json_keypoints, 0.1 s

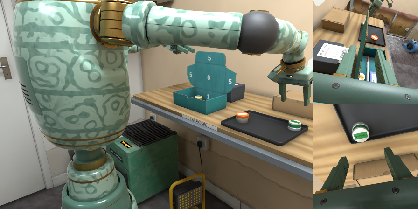R 593 -445 131, 33 -1 -94, 0 100 -1, 64. L 628 107 268, -3 -96 -27, -100 2 2, 34. Base. Camera -241 -794 396, 55 77 -31, 80 -59 -5
{"right": {"points": [553.9, -443.1, 244.1, 593.4, -486.6, 131.3, 593.6, -402.6, 130.3]}, "left": {"points": [630.8, 222.1, 300.0, 600.6, 107.1, 268.7, 654.4, 105.9, 267.5]}, "base": [0.0, 0.0, 0.000]}

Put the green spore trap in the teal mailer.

{"right": {"points": [554.3, -449.2, 244.9, 593.8, -493.2, 132.3, 594.1, -409.2, 131.0]}, "left": {"points": [631.0, 222.5, 299.8, 600.8, 107.5, 268.6, 654.6, 106.2, 267.4]}}
